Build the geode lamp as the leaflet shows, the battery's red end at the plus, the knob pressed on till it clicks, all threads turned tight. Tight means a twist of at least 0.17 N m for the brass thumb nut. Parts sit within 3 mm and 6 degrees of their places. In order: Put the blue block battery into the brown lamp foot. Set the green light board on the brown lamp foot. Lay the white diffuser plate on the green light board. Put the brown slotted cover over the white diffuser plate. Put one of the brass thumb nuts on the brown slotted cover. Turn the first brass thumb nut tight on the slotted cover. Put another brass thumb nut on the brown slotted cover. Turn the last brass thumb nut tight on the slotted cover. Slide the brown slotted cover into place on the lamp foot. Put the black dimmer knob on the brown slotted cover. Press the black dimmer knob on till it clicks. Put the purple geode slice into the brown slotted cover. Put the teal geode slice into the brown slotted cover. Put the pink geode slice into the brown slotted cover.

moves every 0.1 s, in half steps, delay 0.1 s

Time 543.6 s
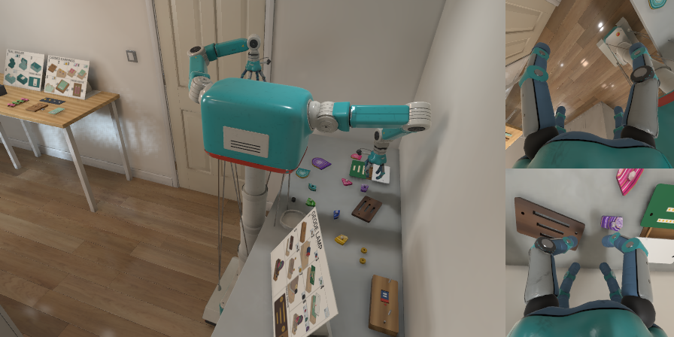C535 R650729576500600500587500549050t500468623i532500623m500532624r469500623e649626522 L502654675500600500594500465126t500573623i573500623m500427623r427500623e431620669

B531530487
L506504515 B542528478
B547527478
B547526478
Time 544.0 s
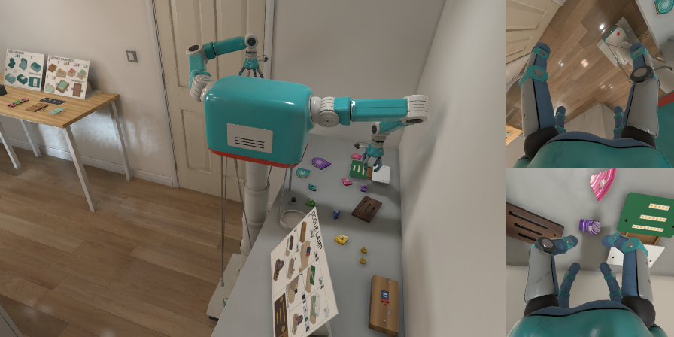C535 R653728594500600501585500553050t500468623i532500623m500532624r469500623e655626540 L500654686500600500595500469126t500573623i573500623m500427623r427500623e430620678

R496494491 B541525477
B528525477
R499498493500500500500
R499498493
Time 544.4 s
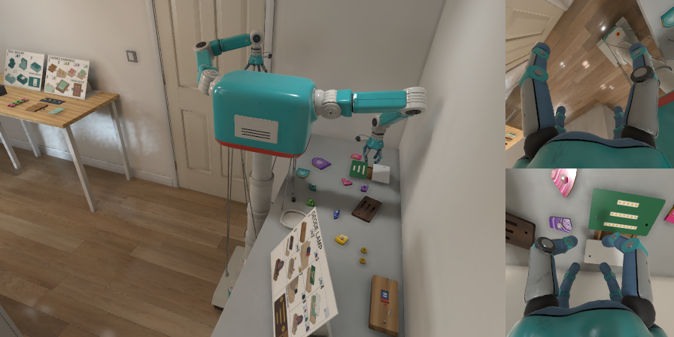C535 R658729611500600500585500553050t500468623i532500623m500532624r469500623e660626556 L505655703500600500595500469126t500573623i573500623m500427623r427500623e435620693

hold
hold
hold
hold
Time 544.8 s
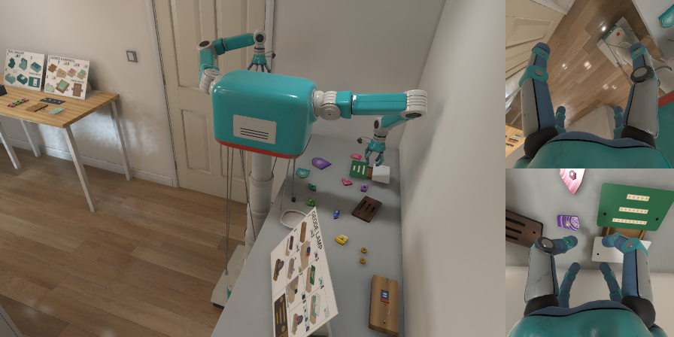C535 R659728604500600500587500550050t500468623i532500623m500532624r469500623e658626551 L509654702500600500594500465126t500573623i573500623m500427623r427500623e439620697

hold
R498496495
hold
hold
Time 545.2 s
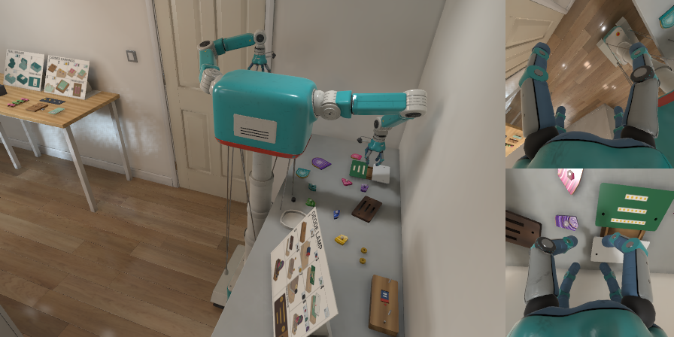C535 R659729605500600500587500550050t500468623i532500623m500532624r469500623e658626551 L509654702500600500594500465126t500573623i573500623m500427623r427500623e439620697

Ri501500500r499500500 B500500500
Rt500493503i511500502m500507502r488500502
Rt500480504i532500502m500520503r472500503
Rt500469502i546500495m500529502r450500493
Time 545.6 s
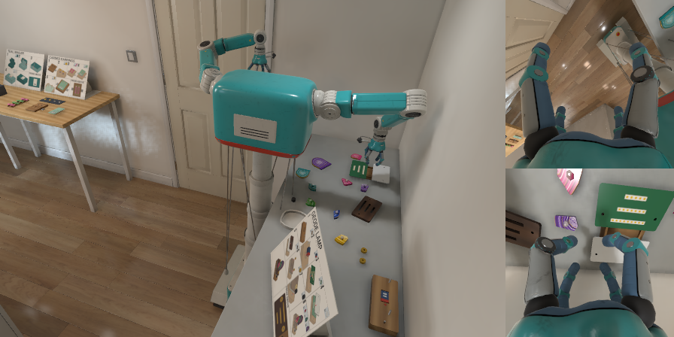C535 R659729605500600500587500550053t500466624i534500624m500533624r466500624e658626551 L510654703500600500594500465126t500573623i573500623m500427623r427500623e439620698

Rt500470498i550500484m500529499r453500487
Ri531500487m500524496r468500487
Rt500490497i516500491r484500491
Rt500495499i507500495m500507498r491500493
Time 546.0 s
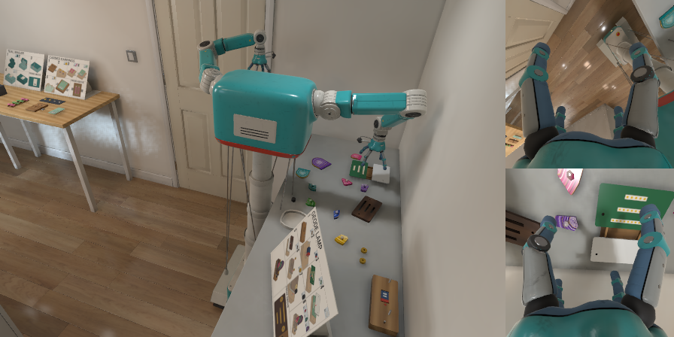C535 R659729605500600500587500550120t500432625i587500615m500566625r415500616e658626551 L510654703500600500594500465126t500573623i573500623m500427623r427500623e439620697

Rt500496499i506500495r493500494
R499500502500502500500t500505500m500495500r495500496
R498504513500512500500t500512500m500488500
R496510525500524500500
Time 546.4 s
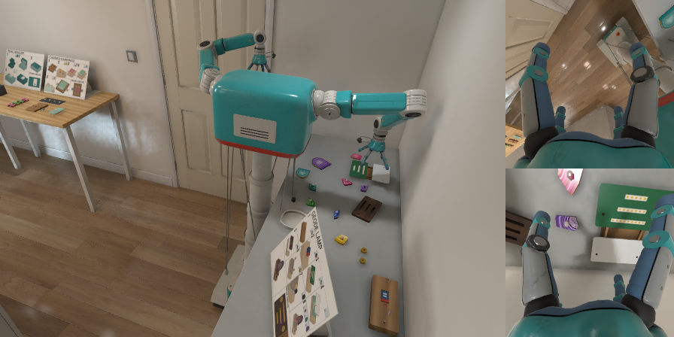C535 R659729605500600500587500549126t500428624i595500610m500571624r405500609e658626551 L509654703500600500594500465126t500573623i573500623m500427623r427500623e439620697

R493518539500538500500t500508499m500493499
R491524554500548500500t500501500i500500501m500497501r501500501
R488528563500558500500t500498500i501500500m500498500r501500500
R488530568499564502500t500500499m500498500
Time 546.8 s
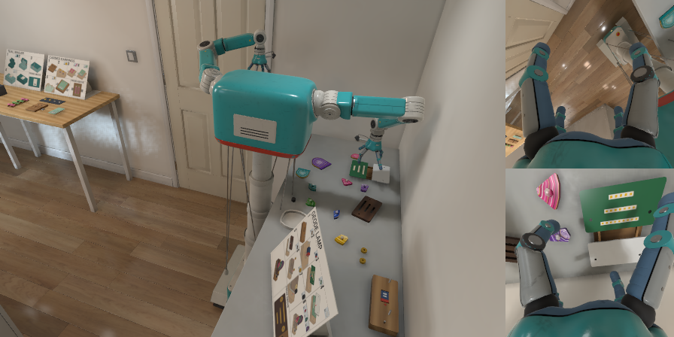C535 R657733614500600500597500524106t500440623i596500608m500560624r404500609e660636556 L509654703500600500594500465126t500573623i573500623m500427623r427500623e439620697

R487534570500564500500t500503499r499500499
R487538565500560500500t500503500m500497500r498500498
R492546547500544500500t500508501i497500503m500488500r499500499
R494550529500528500500t500502501i499500500m500497500r498500498
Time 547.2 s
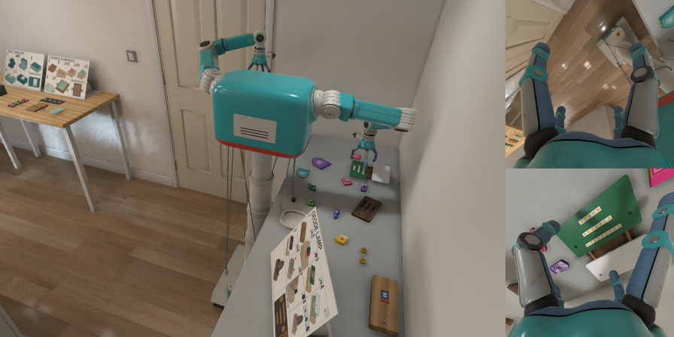C535 R655741629500600500597500478103t500441623i596500609m500558624r406500611e660651566 L509654703500600500594500465126t500573623i573500623m500427623r427500623e439620697

R496542512t500499500i500500499m500503500r497500497
R498530504501504498500
R501514498i503500497m500504499
R499502497500500500500i503500497
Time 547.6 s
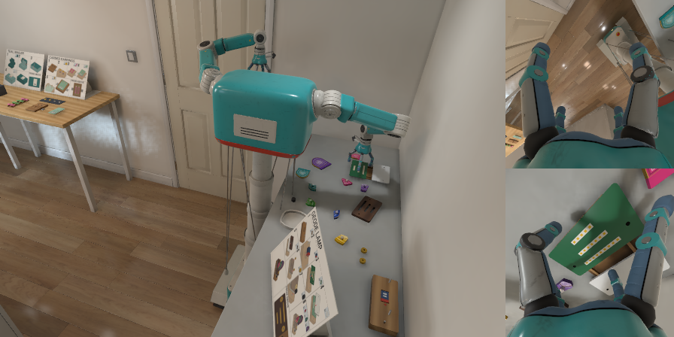C535 R654751633500600500594500465100t500443624i593500611m500556624r407500611e658660571 L509654703500600500594500465126t500573623i573500623m500427623r427500623e439620697

hold
Rm500501500
hold
hold
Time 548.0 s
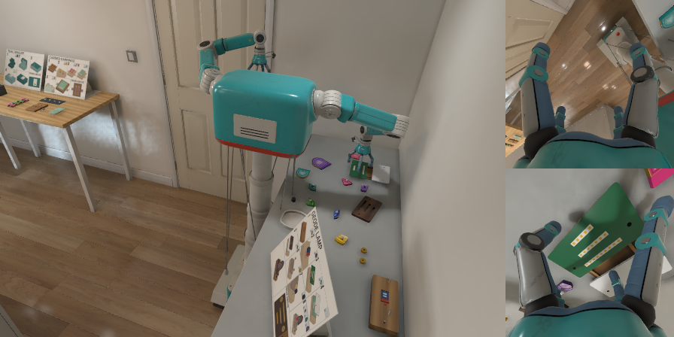C535 R654751633500600500594500465102t500442623i592500612m500557623r407500611e658660571 L509654703500600500594500465126t500573623i573500623m500427623r427500623e439620697

hold
hold
hold
R500496500
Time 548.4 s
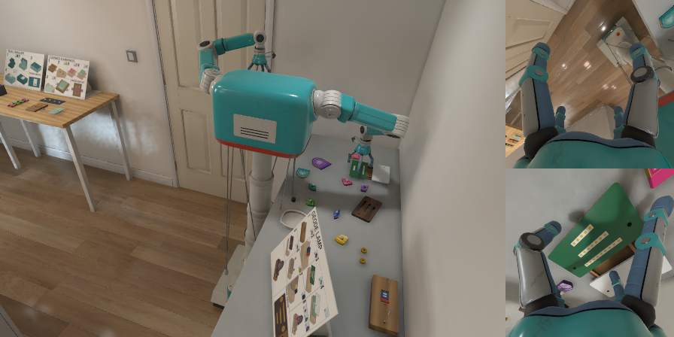C535 R654751633500600500594500465102t500442623i592500612m500558623r407500611e658660571 L509654703500600500594500465126t500573623i573500623m500427623r427500623e439620697

hold
hold
R501500498
R505508498
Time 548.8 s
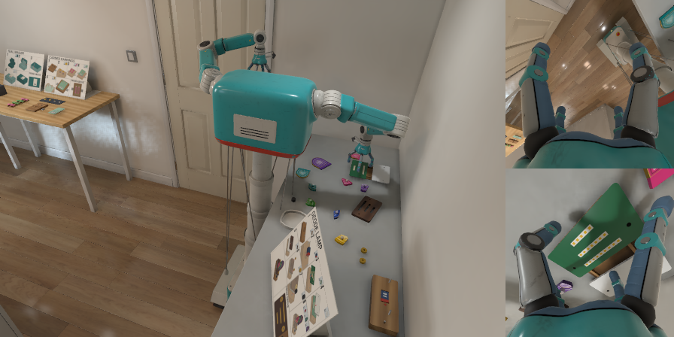C535 R654751633500600500594500465102t500442623i592500612m500558623r407500611e658660571 L509654703500600500594500465126t500573623i573500623m500427623r427500623e439620697

R505520498
R504530497
R504534497
R503528499499500497500
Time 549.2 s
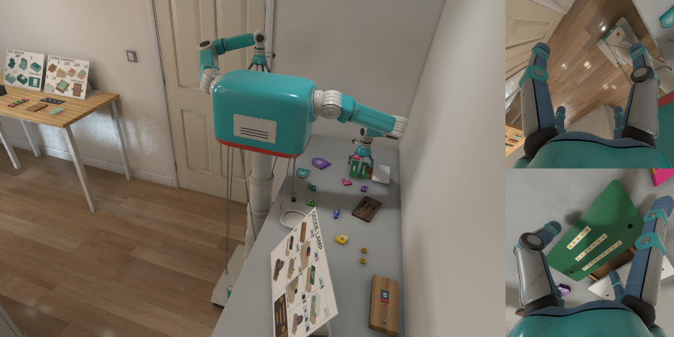C535 R655755633500600500594500465102t500442623i592500612m500558623r407500611e657663572 L509654703500600500594500465126t500573623i573500623m500427623r427500623e439620697

R500518500
R498508499
hold
hold
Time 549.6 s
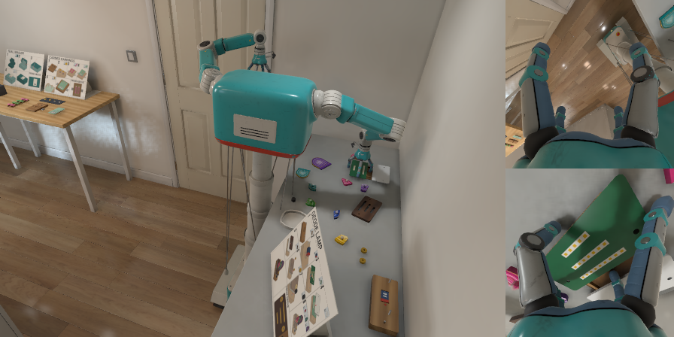C535 R655760633501600499594499465102t500442623i592500612m500558623r407500611e656666573 L509654703500600500594500465126t500573623i573500623m500427623r427500623e439620697

Rt500504500m500496500
Rt500505500m500495500
Rm500495500
Rm500495500
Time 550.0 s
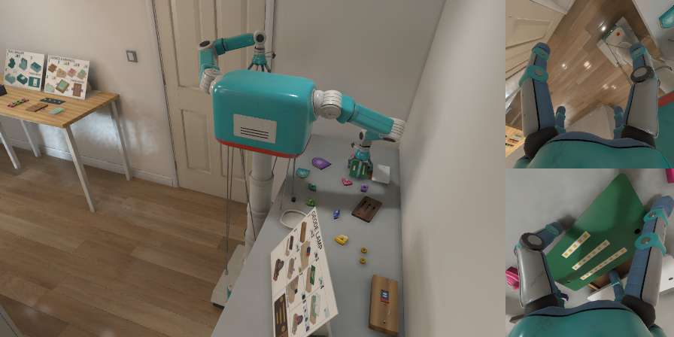C535 R655760633501600499594499465096t500445623i592500612m500555623r407500611e656666573 L509654703500600500594500465126t500573623i573500623m500427623r427500623e439620697

Rt500501500m500495500
Rt500502500m500495500
Rt500503500m500495500
Rt500504500m500495500
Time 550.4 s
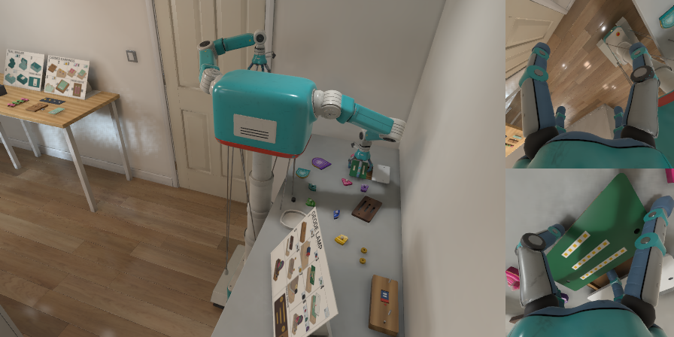C535 R655760633501600499594499465089t500448623i592500612m500550623r407500611e656666573 L509654703500600500594500465126t500573623i573500623m500427623r427500623e439620697

Rt500501500m500496500r497500497
Rt500502500i502500499m500494500r499500499
Rt500504500i501500500m500493500r501500500
Ri499500500
